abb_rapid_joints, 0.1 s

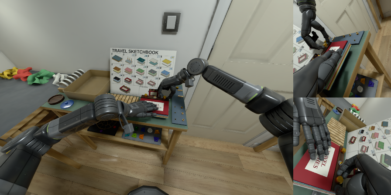R joints 96 32 -78 79 103 -64 -28, 590 -69 880, 0 4 -100, 32 95 4, 22, tips 15 28 124, 24 65 126, 6 65 125, -10 40 64, -21 39 58. L joints 66 41 -57 126 54 -72 26, 454 55 832, 9 -8 -99, -67 73 -12, 30, tips 56 -104 75, 27 -143 96, 4 -153 102, -18 -145 98, -40 -123 85. Torso joints 172. Base. Head 4 33. Camera 171 6 1258, 73 6 -68, 7 -100 -1
T_ROB_R: MoveAbsJ [96.2,32.1,-78.0,78.6,103.1,-64.2,-28.4], vmax, fine, tool0;
T_ROB_R: g_MoveTo 21.7;
T_ROB_R: Set_thumb [15.1,28.4,123.8];
T_ROB_R: Set_index [24.2,65.3,125.6];
T_ROB_R: Set_middle [5.8,64.9,125.0];
T_ROB_R: Set_ring [-9.7,40.4,64.3];
T_ROB_R: Set_little [-21.3,39.0,58.1];
T_ROB_L: MoveAbsJ [66.5,40.8,-56.7,125.8,54.4,-72.3,26.1], vmax, fine, tool0;
T_ROB_L: g_MoveTo 29.6;
T_ROB_L: Set_thumb [55.9,-103.5,74.9];
T_ROB_L: Set_index [27.1,-143.3,96.5];
T_ROB_L: Set_middle [4.0,-153.0,102.4];
T_ROB_L: Set_ring [-18.0,-145.0,97.6];
T_ROB_L: Set_little [-39.7,-122.7,85.0];
Set_torso [172.4];
Set_base [0.0,0.0,0.0];
Set_head [3.9,32.7];

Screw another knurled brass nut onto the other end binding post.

T_ROB_R: MoveAbsJ [93.7,26.3,-71.5,66.8,109.9,-77.4,-53.5], vmax, fine, tool0;
T_ROB_R: g_MoveTo 21.2;
T_ROB_R: Set_thumb [15.3,28.6,123.8];
T_ROB_R: Set_index [24.1,65.3,125.7];
T_ROB_R: Set_middle [5.8,64.3,125.0];
T_ROB_R: Set_ring [-9.8,40.4,66.3];
T_ROB_R: Set_little [-21.6,38.9,59.4];
T_ROB_L: MoveAbsJ [67.6,39.8,-57.8,124.2,56.3,-75.2,25.9], vmax, fine, tool0;
T_ROB_L: g_MoveTo 14.7;
T_ROB_L: Set_thumb [56.0,-103.9,75.2];
T_ROB_L: Set_index [27.2,-143.2,96.5];
T_ROB_L: Set_middle [4.8,-131.8,119.5];
T_ROB_L: Set_ring [-17.9,-144.4,98.2];
T_ROB_L: Set_little [-40.0,-122.0,85.6];
Set_torso [171.0];
Set_base [0.0,-0.1,0.0];
